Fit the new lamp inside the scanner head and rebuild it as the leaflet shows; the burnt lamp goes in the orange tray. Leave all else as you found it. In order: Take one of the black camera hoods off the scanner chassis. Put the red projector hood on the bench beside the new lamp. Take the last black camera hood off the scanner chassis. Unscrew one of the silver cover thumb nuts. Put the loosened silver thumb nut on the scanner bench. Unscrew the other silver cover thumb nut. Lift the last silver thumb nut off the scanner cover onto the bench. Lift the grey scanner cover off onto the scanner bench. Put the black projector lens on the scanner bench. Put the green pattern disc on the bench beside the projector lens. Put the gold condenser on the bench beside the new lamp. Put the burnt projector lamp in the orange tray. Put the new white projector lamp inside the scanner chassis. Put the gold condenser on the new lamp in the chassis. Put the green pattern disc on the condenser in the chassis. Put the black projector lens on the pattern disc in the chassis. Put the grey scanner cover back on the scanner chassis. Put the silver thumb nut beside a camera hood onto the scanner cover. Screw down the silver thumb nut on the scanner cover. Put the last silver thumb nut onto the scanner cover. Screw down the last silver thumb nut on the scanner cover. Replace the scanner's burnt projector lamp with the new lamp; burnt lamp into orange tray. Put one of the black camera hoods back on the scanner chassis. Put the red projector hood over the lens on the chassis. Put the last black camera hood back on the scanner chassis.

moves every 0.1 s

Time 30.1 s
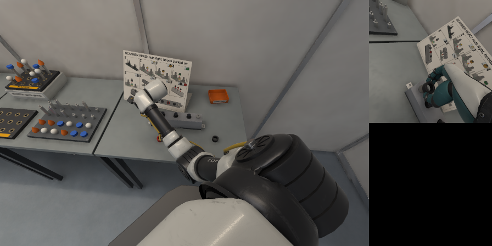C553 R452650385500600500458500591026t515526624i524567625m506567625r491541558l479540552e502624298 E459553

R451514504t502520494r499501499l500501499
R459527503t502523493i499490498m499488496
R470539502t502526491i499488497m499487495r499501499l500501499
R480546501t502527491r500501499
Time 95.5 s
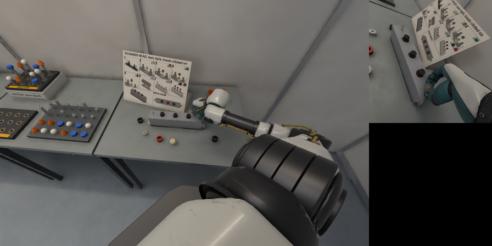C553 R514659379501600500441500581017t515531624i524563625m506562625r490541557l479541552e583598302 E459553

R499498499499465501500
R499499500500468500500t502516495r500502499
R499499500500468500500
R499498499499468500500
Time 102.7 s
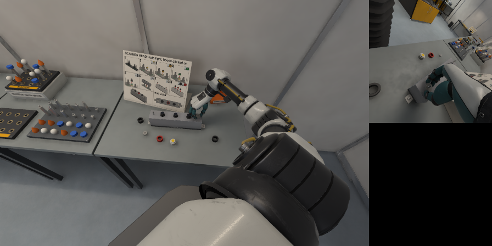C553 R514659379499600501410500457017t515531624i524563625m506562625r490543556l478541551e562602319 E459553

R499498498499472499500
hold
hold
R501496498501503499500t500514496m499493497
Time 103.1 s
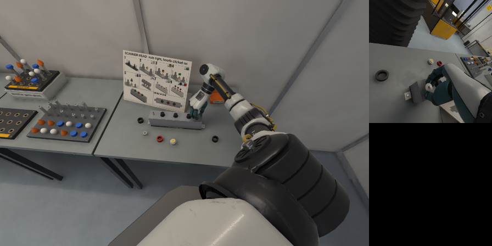C553 R514658379499600499423499436017t515530624i524563625m506562625r490543556l478541551e553604322 E459553

R500495498501509499500t500507498i500497499m500497499
R500495499501526499500t500499500i500501500m500501500
R500496499501541499500t500498500i500503500m501502500
R501496498501547500500t501496500i500505500m500504500
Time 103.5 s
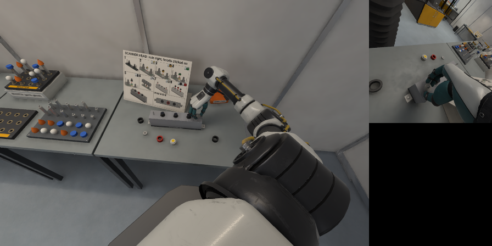C553 R514658379501600500406501465021t515528624i524565625m506564626r490543556l478541551e566601318 E459553

R501497498501545501500
R499498499501543501500i500501500
R498499500500538501500
R498499499500534501500m500502500r500499501l500500501
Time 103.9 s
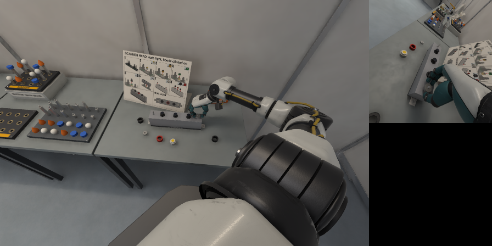C553 R514657379500600499403501525027t516525624i524567625m506567626r490543556l478541551e582589312 E459553

R498499499501531500500i500501500r500498504l500500503
R498499499501530500500t499500500l500499503
R498499499501531500500r500499507l501498505
R499499499501533500500r500499505l501499503
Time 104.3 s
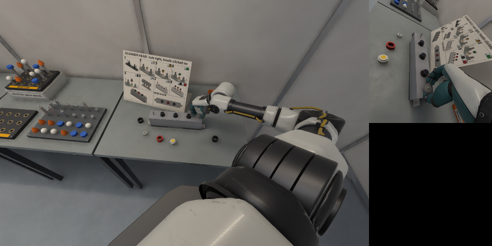C553 R514657379500600499424501565029t515525624i524568625m506569626r490541561l478540555e586590307 E459553

R499499499501537500500r500500504l500500503
R499499499501542500500r500500502l500500502
R499498500501548500500r500500502
R499499500500552500500l500500501
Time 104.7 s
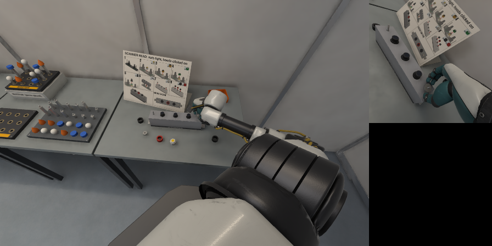C553 R514657379499600500474500596029t515525624i524568625m506569626r490541565l478540558e577609297 E459553

R499499500500555500500l501500501
R498500499500557499500
R498500499499557499500
R498500499499556499500
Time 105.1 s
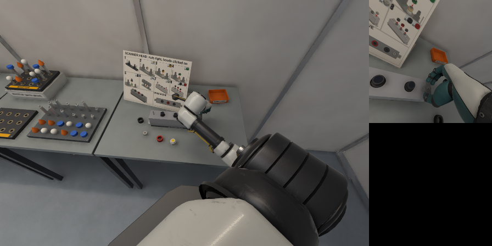C553 R514657380499600501551500586029t515525624i524568625m506569626r490540566l479540559e547627293 E459553

R498500499499546499500
R498502498499532499500
R500502498499518499500
R500500498500507499500
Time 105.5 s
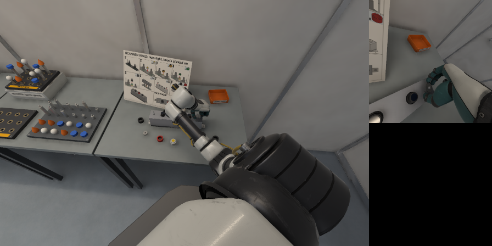C553 R514658379500600500586500551029t515525624i524568625m506569626r490540566l479540559e532628298 E459553

hold
hold
Rt500502500m500498500
Rt500505500i499496500m500494500
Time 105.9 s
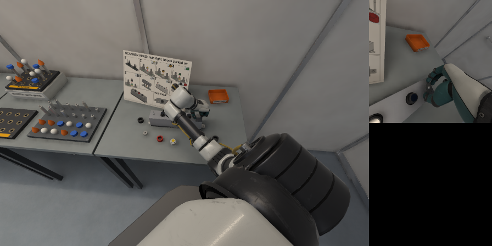C553 R514658379500600500587500550027t515526624i524568625m506568626r490540566l479540559e531628298 E459553

Rt500505500
Rt500505500i500496500m500494499
Rt500500499i500496500
Ri500496500m500499499
Rt501507499i500499500m500497499
Rt501514497i499497499m500494498r500500498l500500498
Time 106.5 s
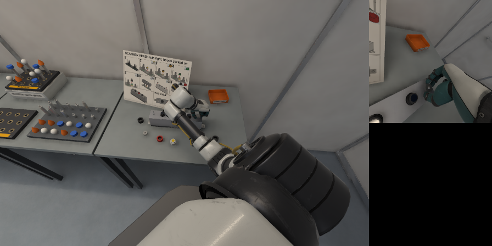C553 R514658379500600500587500550020t515529624i524564626m506563625r490540566l479540559e531628298 E459553

Rt501515497i499496499r500500497
R500499500500487500500i499495498r500500497l500500497
R500499500500467500500i499494498m499493497r500500497
R500499500500453500500t502513496m499492497r500500497l501501498
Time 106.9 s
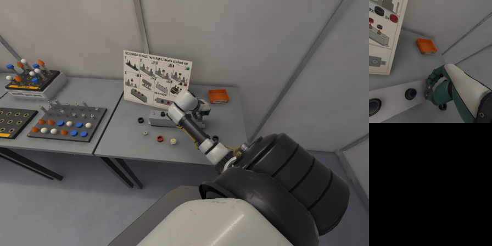C553 R515658379500600500568500573018t515530624i523563625m506562625r490540562l479540556e537629295 E459553

R500499500500448500500t502515495i499494498r500500497l501501498
R500498500500447500500t501517495i499493498m500492497r500500497l500501498
R499498500500447500500t500518494l500500498
R498499500500447500500r500501497l500500498
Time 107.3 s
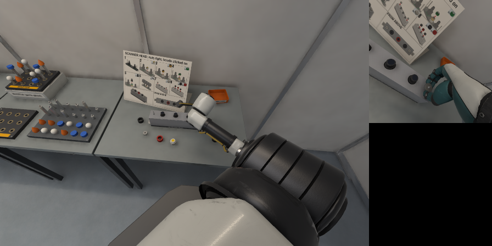C553 R514658380501600500498500600017t517530624i523563625m506561625r490540559l479541553e563621293 E459553

R498499499499447501500t499518494l500501498
R498498499499451501500t498518495
R498498499499457501500
R498499499500461501500t499517495r499501499
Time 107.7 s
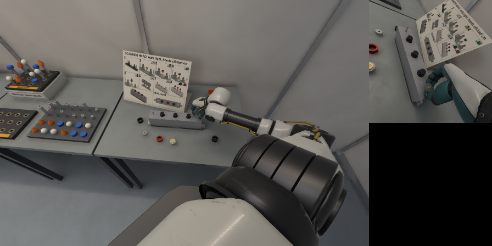C553 R514658379501600500435501576017t515531624i523563625m506562625r490541557l478542551e583598302 E459553

R498499500500464501500t499514496i499493498m500493497
R499499500499468500500t499512496i499494498r500501499
R499499500499469500500i499495499m500494498r500501499
R499499499500468500500
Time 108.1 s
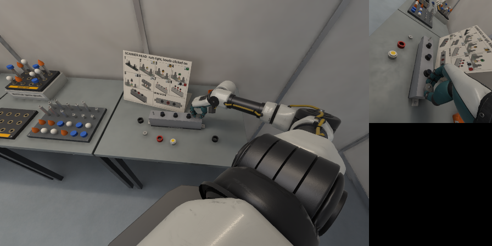C553 R514658379501600500408501538017t515530624i523563625m506562625r490543556l478542551e584589310 E459553

R499499499500467500500
R500499499499465500500t499514496i499494498m500493497
R500499499499459500500t500515496i499493498m500492497
R499499499500454500500t500517495i499492497
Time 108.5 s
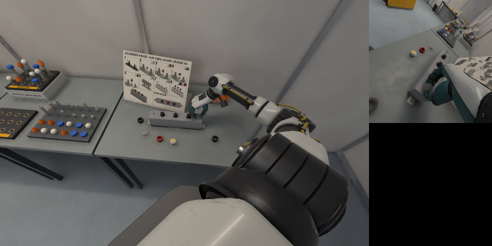C553 R514658379500600500401500485017t515531624i523564625m506562626r490543556l478542551e575596315 E459553

R499499499500450500500t499514496
R499498498499453500500t499516495m500491497
R499497498499470499500
R500496498t500517495
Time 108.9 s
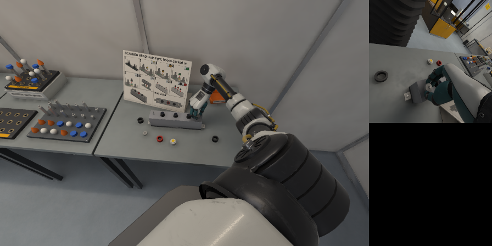C553 R514658379499600500423499436017t514530624i524563625m506562626r490543556l478542551e554604322 E459553

Ri499493498
R501497498
Rt500512497i499496499m500494497
hold
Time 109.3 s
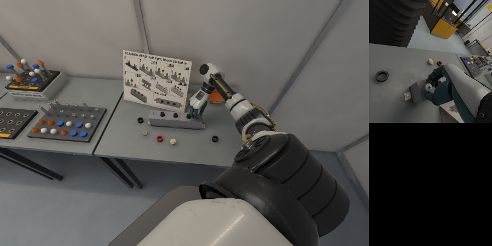C553 R514658379500600500423500436018t514530624i524563625m506562626r490543556l478542551e553604322 E459553

R500496499
R500489499
R501483498
R505482496
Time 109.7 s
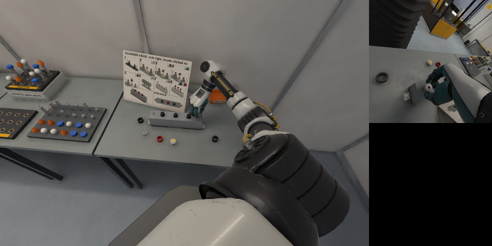C553 R514654379500600500423500436018t514530625i523563625m506562625r490543556l478542551e555603322 E459553

R513486494
R527496490
R538509487
R541521486t501513496i499495498m500493497
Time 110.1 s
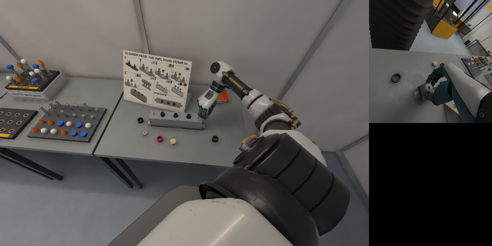C553 R526655375500600500423500436018t514530625i523563625m506562625r490543556l478542551e567597320 E459553

R537530487i499495499
R529539489
R521543492t501512497
R511539494t501513496i499494498
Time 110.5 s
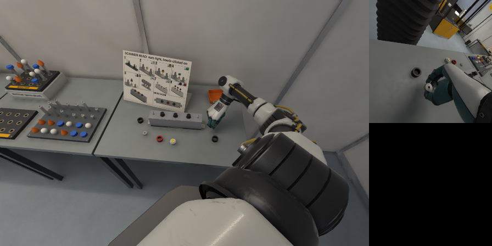C553 R538672371500600500423500437018t515531624i523563625m507563625r490543556l478542551e570598316 E459553

R503530497t501514496i499493498m499492497
R500516499t501516495i499492498m499491497
R499505499t501517495
R500499499t501514496i499494498m500492497
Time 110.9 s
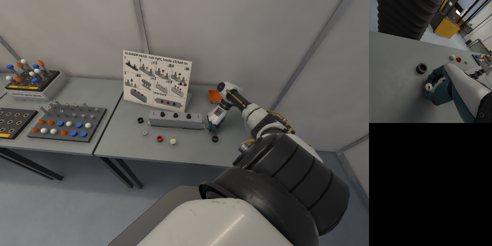C553 R538678371500600500423500436017t515531624i524563625m506562626r490543556l478542551e565603316 E459553

Rt500512497i499495498m500494497
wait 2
R499499499t500508498i499496499m500495499
Rt500502500i500499500m500499500
Rt500499500i500501500m500501500
Rt500497500i500503500m500503500
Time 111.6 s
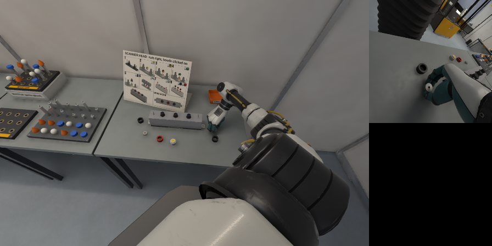C553 R538678371500600500423500436019t515529625i524564625m506563626r490543556l478542551e565604316 E459553

Rt500495500i500505500m500506500r500500501
R499499499t500482499i500519500m500519499r500497503l500500503
Rt500474499i500524500m500525499r500498506l500499504
Rt501474499m500519500r500499504l501497504
